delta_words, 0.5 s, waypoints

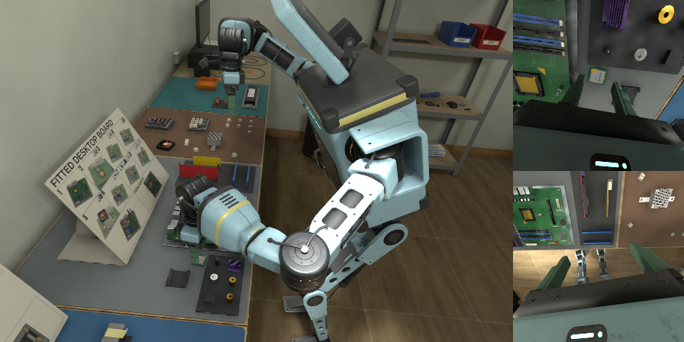R -58 472 1057, 0 100 0, -14 0 99, 110. L -111 725 640, 1 100 -1, -18 0 -98, 49. Base. Camera 764, 4 57 82, 100 -7 0

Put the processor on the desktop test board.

L right 2 down 28 away 2 cw 1 B500500500
